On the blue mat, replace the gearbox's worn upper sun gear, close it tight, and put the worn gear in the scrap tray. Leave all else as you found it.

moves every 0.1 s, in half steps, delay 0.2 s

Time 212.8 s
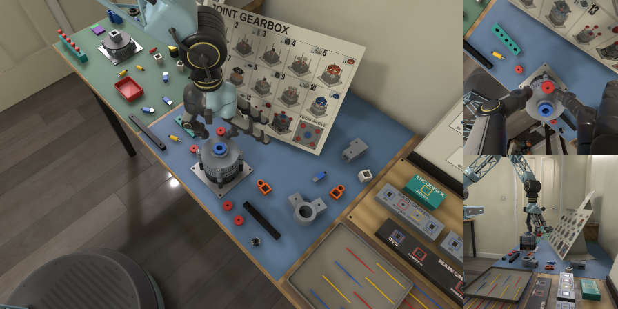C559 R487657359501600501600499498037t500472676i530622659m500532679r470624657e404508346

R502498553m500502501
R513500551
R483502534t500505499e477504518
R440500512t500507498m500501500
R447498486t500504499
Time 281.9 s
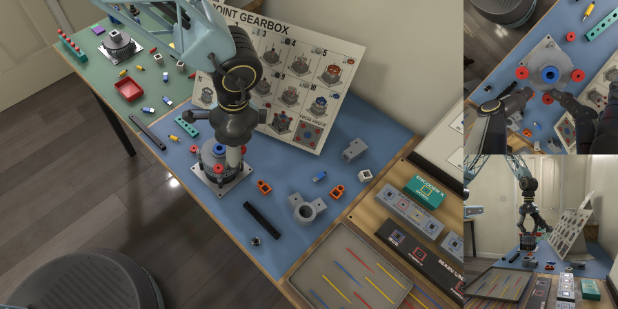C559 R500656345500600500504500600031t500473676i530624657m500527679r470625657e424504321

R525500547m500492498
R496500563
R468500529i500501499m500499500
R452498501m500501500
R447500514
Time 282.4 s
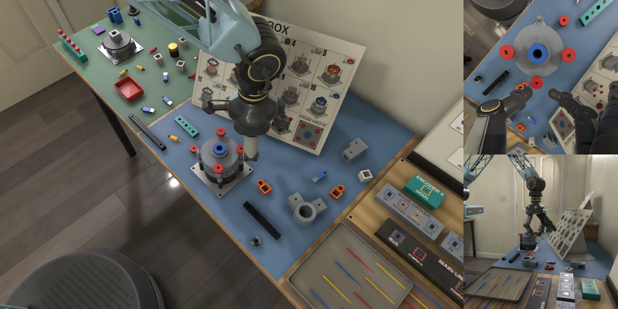C559 R508657352500600500504500600029t500472676i530624657m500525678r470625657e428509324

R460500501t500504499
R475500454t500507498
R504498437
R533498471t500501500e517508492
R546502498
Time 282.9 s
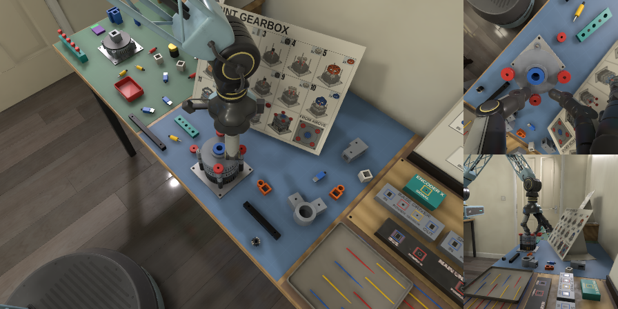C559 R498657349500600500503500600031t500471676i530625656m500525678r470625657e423504323

R552502488
R540500500m500495499
R524500548m500493499
R494502565m500495499
R468500529m500499500
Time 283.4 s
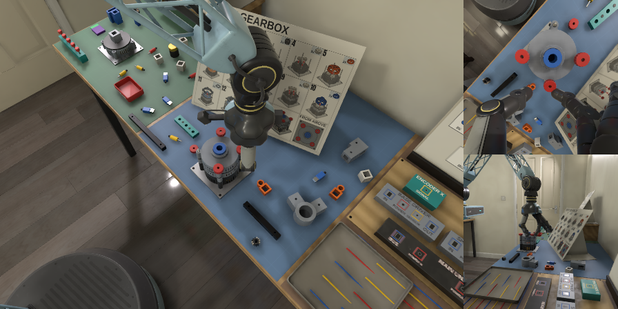C559 R507656344500600500503500600036t500472676i530625656m500531679r470625657e428507321

R453498499m500501500
R447500514
R457502501t500504499
R474502455
R503500438t500506498
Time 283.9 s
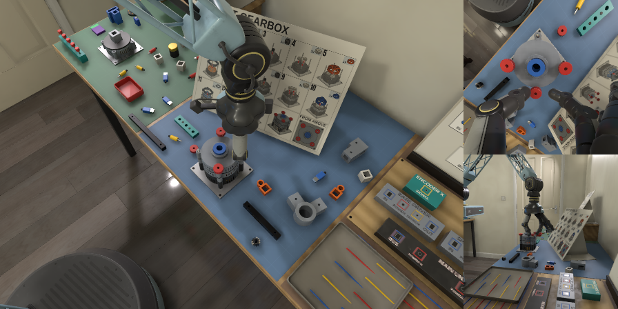C559 R503656351500600500504500600033t500468677i530625656m500525678r470625657e424506325

R534498469t500502499
R547500497t500500501e523520505
R553500486t500499501m500496500
R537500476
R516500482m500492499
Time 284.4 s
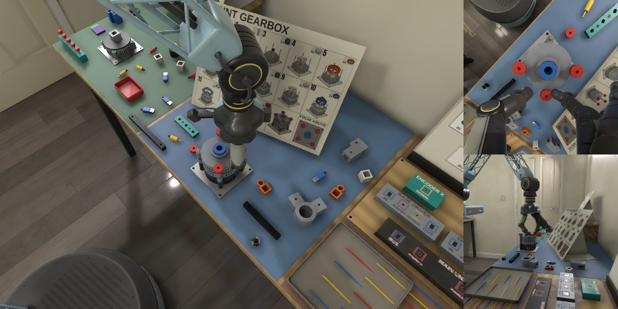C559 R502656346500600500503500600033t500473675i530625656m500530679r470625657e426505321

Rm500492498
Rm500492498
R500500500m500493498
Rm500493498
hold
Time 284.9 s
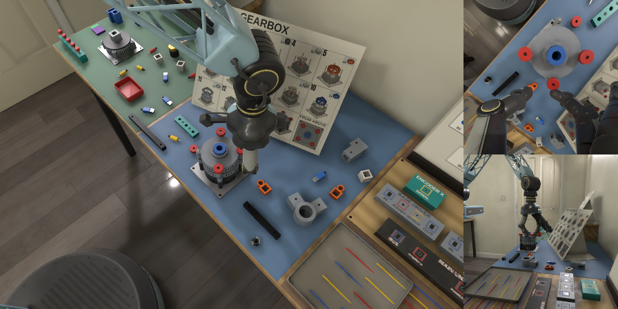C559 R508656343500600500504500600033t500472676i530625656m500528679r470625657e428507320

R500500526
R504500564
R491500567m500498500
R467500526m500503501
R452498501m500504501
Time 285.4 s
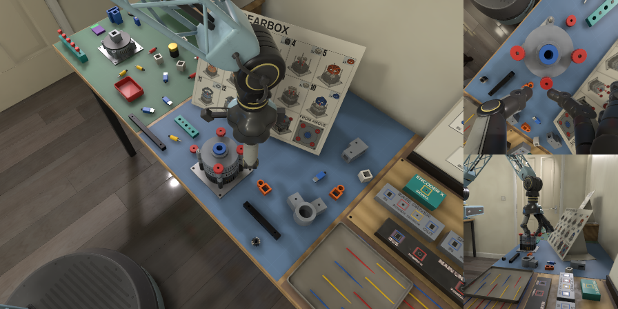C559 R509656348500600500504500600026t500472676i530625656m500522677r470625657e428509323

R447500514t500503499
R460500501
R476502452t500507498
R504500437t500506498
R533498471t500502499
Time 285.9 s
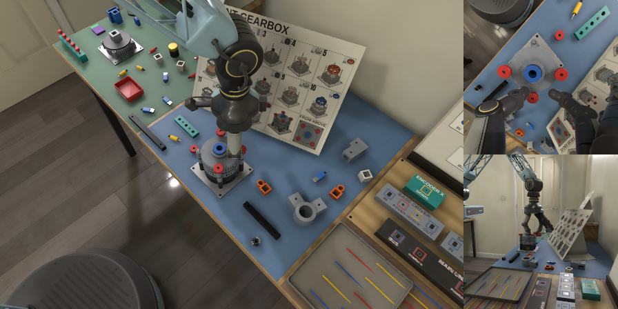C559 R499657353500600500503500600033t500468677i530625656m500525678r470625657e423505325

R546500498t500499500
R553500486
R539500501t500499501m500495499e517520511
R524500548m500492498
R494502565
